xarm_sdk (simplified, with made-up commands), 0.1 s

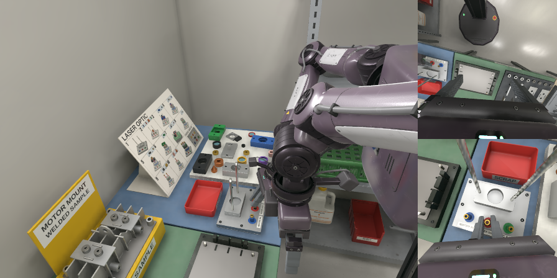R 386 -215 39, 49 8 -87, 17 -99 0, 14. L 323 130 303, 0 0 -100, 0 100 0, 110. Base. Camera 387 491 782, 15 -82 -56, -99 -12 -9
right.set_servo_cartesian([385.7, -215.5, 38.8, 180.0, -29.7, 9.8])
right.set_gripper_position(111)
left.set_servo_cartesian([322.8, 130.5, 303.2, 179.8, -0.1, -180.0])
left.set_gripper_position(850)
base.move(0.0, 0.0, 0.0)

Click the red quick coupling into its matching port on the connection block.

right.set_servo_cartesian([385.3, -216.1, 35.1, 179.6, -29.9, 10.5])
right.set_gripper_position(3)
left.set_servo_cartesian([322.9, 130.4, 303.1, 179.9, -0.1, -180.0])
base.move(-0.1, -0.1, 0.0)
